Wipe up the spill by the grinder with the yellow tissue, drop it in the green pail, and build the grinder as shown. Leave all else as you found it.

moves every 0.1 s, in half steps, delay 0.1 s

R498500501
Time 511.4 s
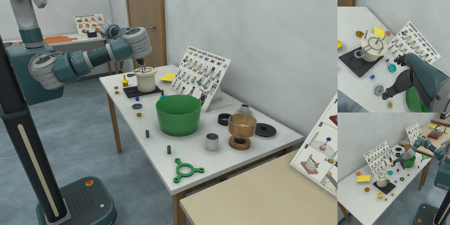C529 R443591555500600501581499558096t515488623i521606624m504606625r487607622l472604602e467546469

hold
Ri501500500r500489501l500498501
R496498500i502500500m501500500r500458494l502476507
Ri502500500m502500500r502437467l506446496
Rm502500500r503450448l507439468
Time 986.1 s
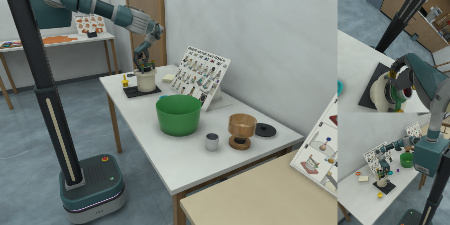C529 R456601586500600500402500480017t512531624i524562625m506564625r490540560l479540555e462534519

R496498502499562498500e504508446
R495498503501562497500t508524491r500501498l500501498
R496498504502554499500t511524491i498490497m500486494r500501498l500501498
R496498504502544499500
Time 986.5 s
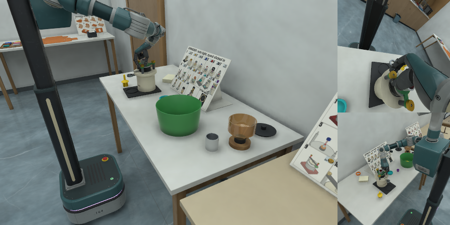C529 R456601586500600500402500522015t506532623i524561624m506565625r490541558l479541552e463536508

R498498505500526500500t516524491m499485494r499501499l500501499
hold
R497498499
Rt516524491i497488495m499489495r500502499
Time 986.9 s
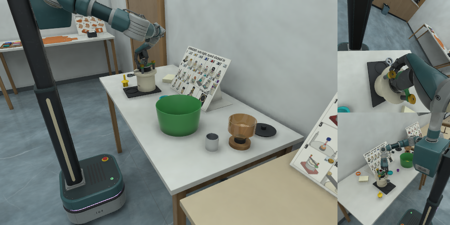C529 R456601587500600500405500532015t508532623i524562625m506562625r490542556l478542551e463537505

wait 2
Rt509513497i498494498m500495498
R496496500t499500500i500500501m501500500r500499500
Rt500499500i500501500m500501500
Rt501499500i500502500m500501500
Rt502499500i500502500m500502500
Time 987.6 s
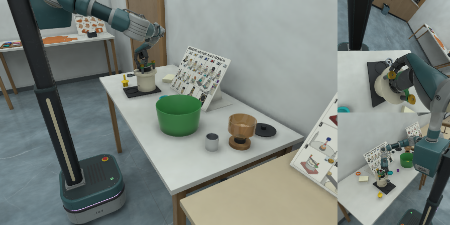C529 R456601586500600500405500532019t507529623i524564625m506564625r490542556l478542551e463537505

Rt502498500i500503500m500503500
Rt504495500i500504500m500505500r500500503l501498502
Rt507495500m500503500r500499504l501497503
Rt506497501m500502500r500497505l500498505
Rr500499506
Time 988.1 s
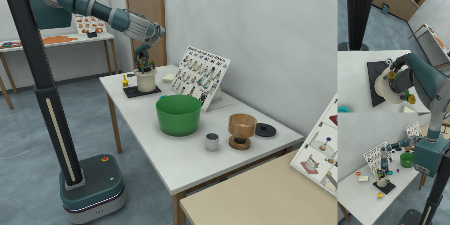C529 R456601586500600500405500533028t512525624i524568625m506568625r490541559l479539554e463537505

R498496501l500500503
R498490501t501501500r500501503
R498478501i499500500r500500502l501500502
R497464499e509480495
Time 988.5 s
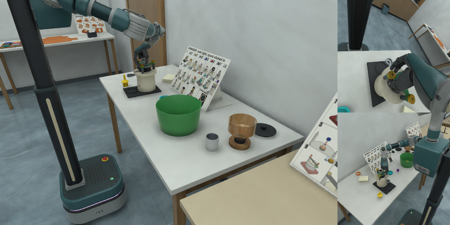C529 R456600586500600500405500533029t514524624i524569625m506568625r490540564l478539557e463536505

R498458501500508500500t500495500i500506500m501506500l500500502e510476488
R497464504500524500500t500489500i500511500m501512500
R500472504499540498500t500484500i500516500m500516500l500500501
R500476504499554498500t500482500i500517500m500517500
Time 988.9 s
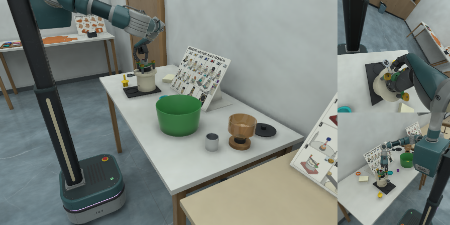C529 R456593587500600500408500540039t515520624i524574625m506574625r490540566l478539559e464533502

R500478504500562500500
R500480504500564500500
R500480504499564498500
R501480506499564498500e500482460
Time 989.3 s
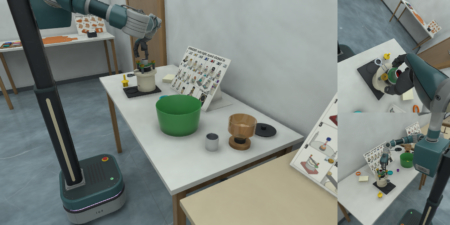C529 R457588587500600499433500574073t515503624i524591625m506591625r490540566l479539560e464531492

R501478506501564497500
R501478506502564499500
R500478504500564500500
R500480504499564498500
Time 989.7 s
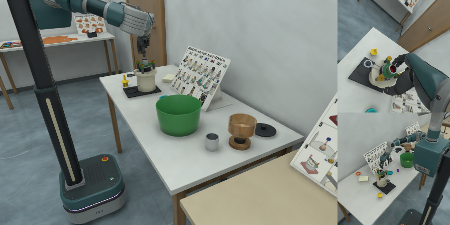C529 R458583588500600500479500598074t515502624i524591625m506591625r490540566l479539560e463528483

R498484505499550498500
R497492504500526500500
hold
hold
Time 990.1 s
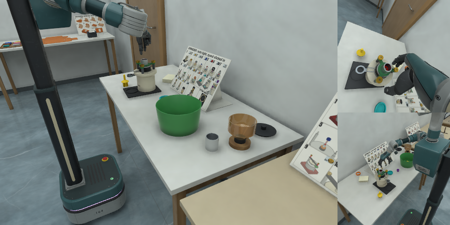C529 R458580589500600500507500600074t515502624i524591625m506591625r490540566l479539560e463529483

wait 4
R496500502
hold
hold
hold
B502500500
B507501500
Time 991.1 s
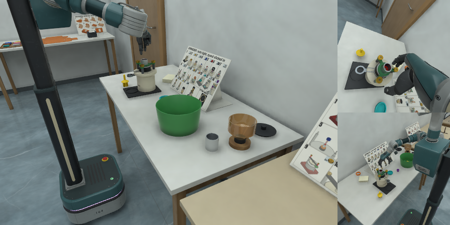C529 R458580589500600500507500600074t515502624i524591625m506591625r490540566l479539560e463529483

B516503500
B525505500
B533507500
B540508499
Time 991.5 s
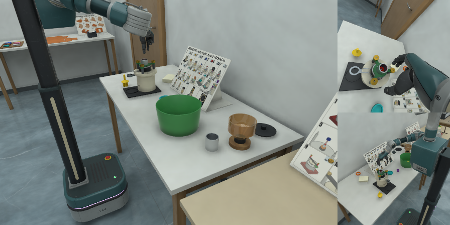C529 R464580593500600500507500600074t515502624i524591625m506591625r490540566l479539560e468529486

R498500501 B545509499
B549509499
B551510500
B552510500
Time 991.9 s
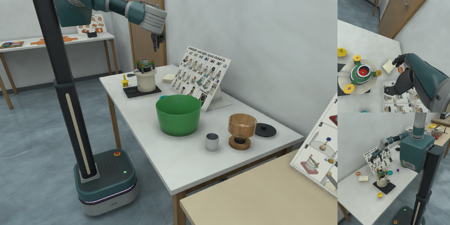C529 R480580605500600500507500600074t515502624i524591625m506591625r490540566l479539560e483529497

B551510500
B549510499
B546509499
B541508499
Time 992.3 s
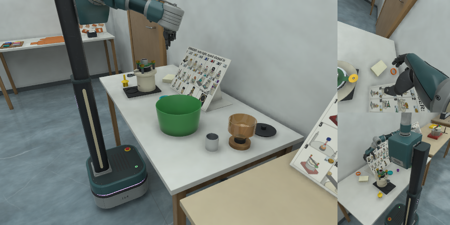C529 R500580619500600500508500600074t515502624i524591625m506591625r490540566l479539560e504529513

B535507500
B528506500
B520504500
B511502500
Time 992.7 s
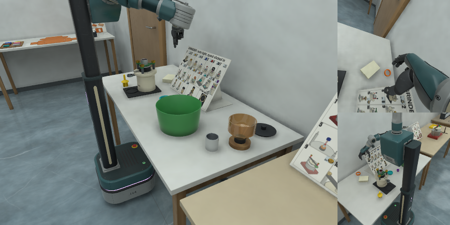C529 R510580627500600500508500600074t515502624i524591625m506591625r490540566l479539560e514529520

hold
hold
hold
hold
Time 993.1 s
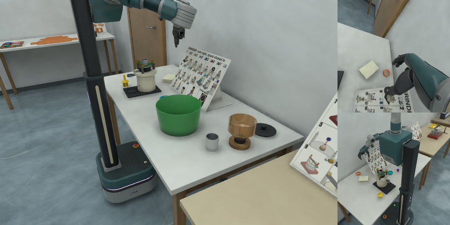C529 R510580627500600500508500600074t515502624i524591625m506591625r490540566l479539560e515529520

hold
hold
hold
hold
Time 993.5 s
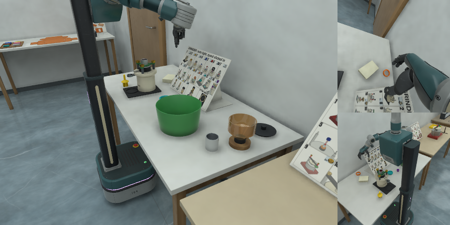C529 R511580627500600500508500600074t515502624i524591625m506591625r490540566l479539560e515529521

R506512512500514500500
R517526525500530500500
R525540537499544498500
R531546543499554498500
